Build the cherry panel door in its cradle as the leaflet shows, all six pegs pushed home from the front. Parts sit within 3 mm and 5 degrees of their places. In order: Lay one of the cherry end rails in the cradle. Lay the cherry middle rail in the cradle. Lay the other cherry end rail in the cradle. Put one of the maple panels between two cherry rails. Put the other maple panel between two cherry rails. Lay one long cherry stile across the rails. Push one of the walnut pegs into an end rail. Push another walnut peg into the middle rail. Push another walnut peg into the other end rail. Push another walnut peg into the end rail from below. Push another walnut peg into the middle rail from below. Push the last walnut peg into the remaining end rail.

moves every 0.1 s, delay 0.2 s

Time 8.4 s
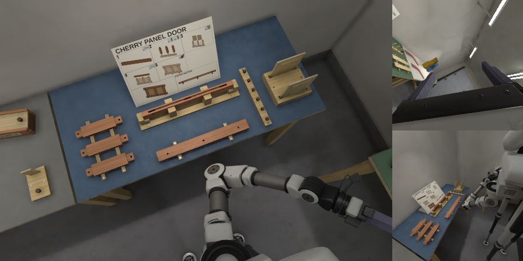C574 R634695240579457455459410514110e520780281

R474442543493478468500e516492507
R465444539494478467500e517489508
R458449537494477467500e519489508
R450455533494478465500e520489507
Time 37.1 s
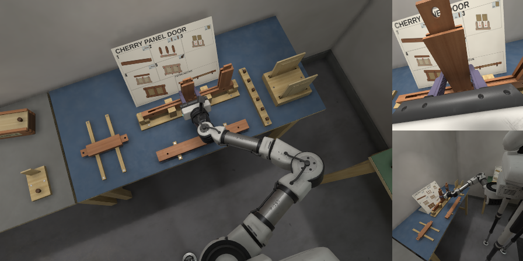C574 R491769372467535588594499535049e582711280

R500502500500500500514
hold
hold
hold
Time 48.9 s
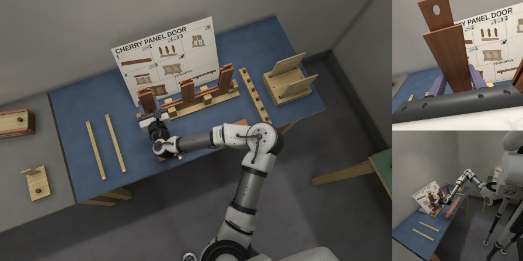C574 R452758358466526590594500535049e548696300

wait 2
R501501500
R501502500
R501503500
R500503500
R500504500
R500505500
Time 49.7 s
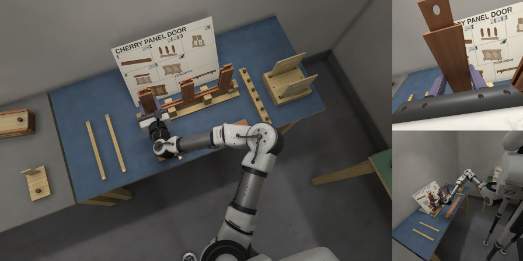C574 R452759358466526590594500535049e548696300

R500505500
R500506500
R500506500
R500506500
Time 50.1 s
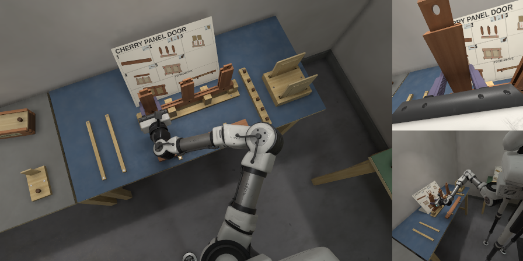C574 R452761358466526590594500535049e548698300

R500506500
R501506500
R500506499
R500505500
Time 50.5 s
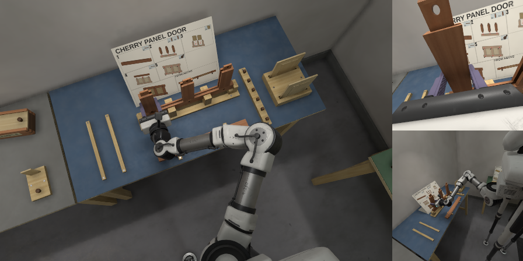C574 R452764358466526590594500535049e548700301

R500505500
R500505500
R500505499
R500505500
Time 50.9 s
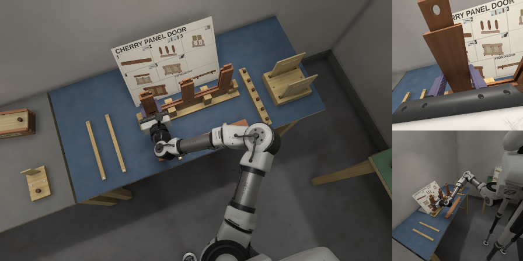C574 R452766358466526590594500535049e548702301

R500505500
R500506500
hold
R501502500
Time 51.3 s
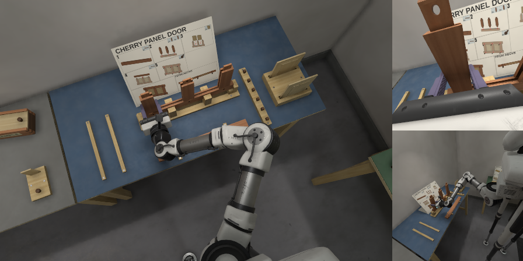C574 R452768358466526590594500535049e547704302

R501502500500500500500
hold
hold
R500500500
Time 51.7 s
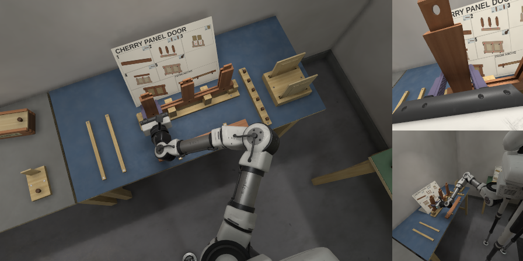C574 R452769357466526591594500535049e547704302

hold
hold
hold
R500500500500500500514
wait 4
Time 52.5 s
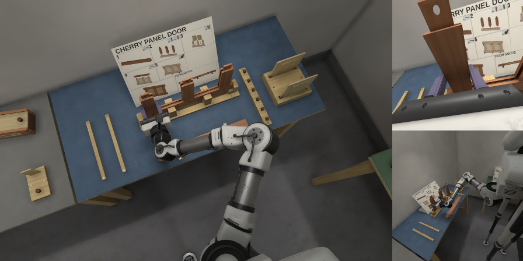C574 R452769357466526590594500535056e547704302

hold
R502500497
R506498487
R510496475
R514492463
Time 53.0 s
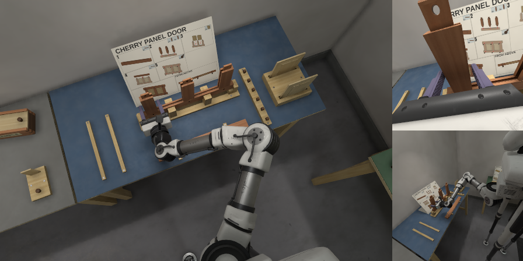C574 R453769357466526590594500535063e547704302

R515492460
R513494466
R509498478
R504500490
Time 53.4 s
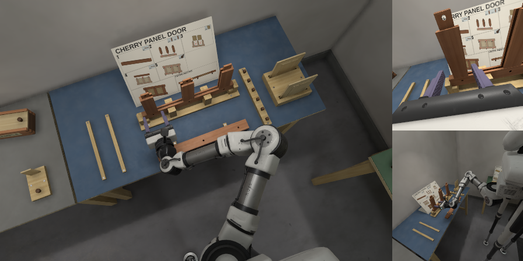C574 R459766341466526590594500535063e554702299

hold
R500500500
hold
B500499500
B500495500
B501489500
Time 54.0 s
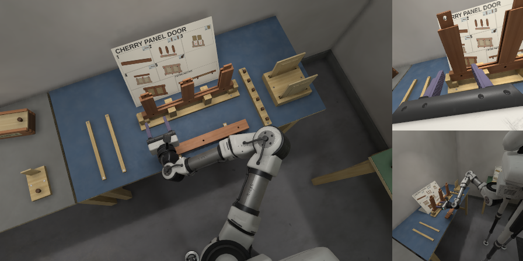C574 R460766338466526590594500535063e554702298

B502481500
B503474500
B503468500
B503464500
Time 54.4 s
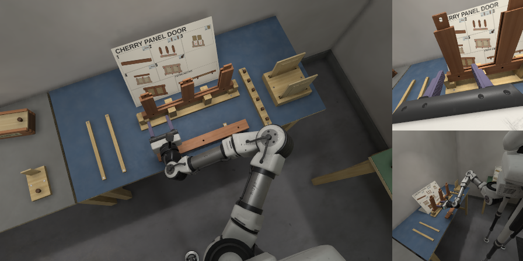C574 R464766340466526591594500535063e560702301

B503461500
B504459501
B504457501
B504457500
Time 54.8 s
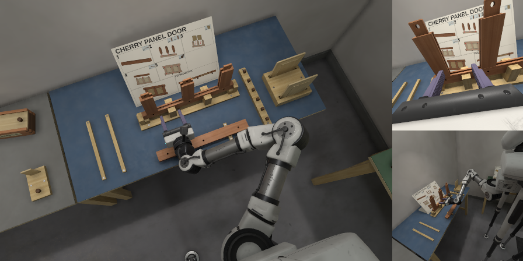C574 R478766347466526590594500535063e575702308

B504458500
B503461500
B503465500
B503471500
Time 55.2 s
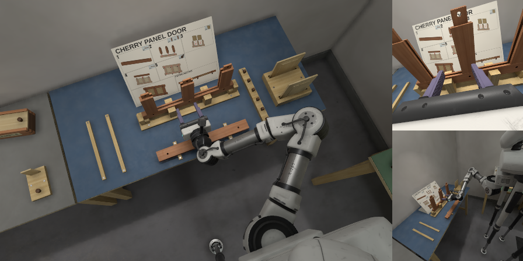C574 R492766353466526590594500535063e586702314

B502476500
B501482500
B501489500
hold
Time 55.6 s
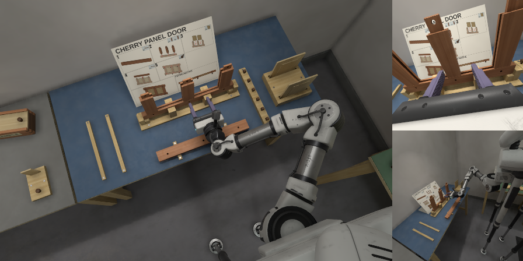C574 R504766359466526590594500535063e600702320

hold
hold
hold
hold
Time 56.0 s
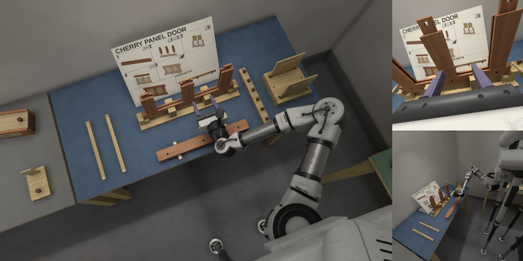C574 R505766360466526590594500535063e600702321

hold
hold
R509498500496504502476
R521495501492508504500
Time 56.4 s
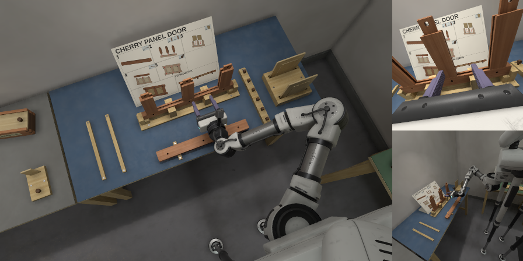C574 R506766360466526590594500535063e600702321

R535491502487513506500
R545489503483517507500
R553488502480520508500
R557487501479522509500
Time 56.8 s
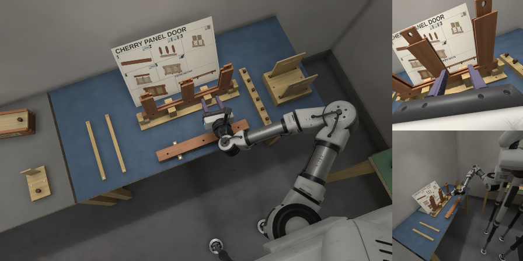C574 R518763361479539590598512518039e610698315

R558487501478523510500
R557487500477522510500e539492460
R557487500477522510500e537498460
R557488501478522510500
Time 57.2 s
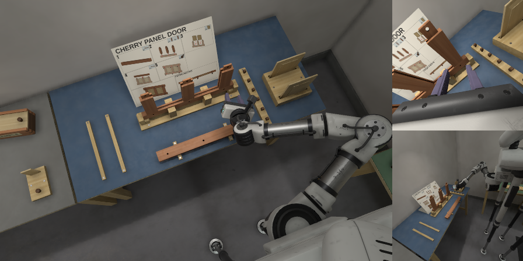C574 R539758361496560580596524486039e622691304

R556491504479522509500
R555494508479521509500
R554498513480519509500
R553501517481518508500e508505490
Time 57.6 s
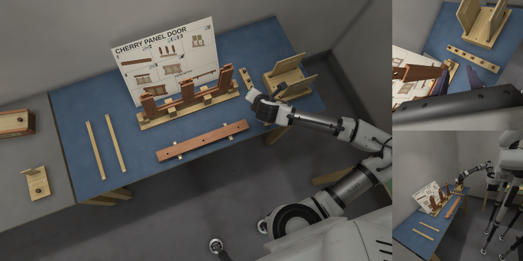C574 R562753362508582557582527450039e635690288

R552504519482517507500e503506498
R550504521483517507500e500507504
R550505522484517507500e498510509
R549505522484516507500e494511515
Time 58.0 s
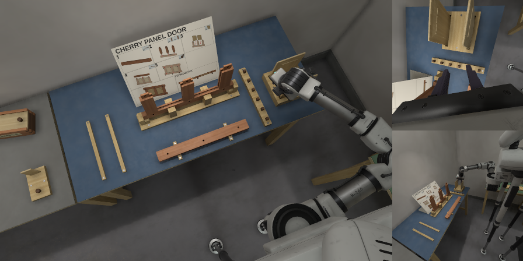C574 R584754369509595531563519425039e639692283

R545505520485515507500e492511517
R540504518487514506500e490509518
R530503514490510504500
R520502509494507502500
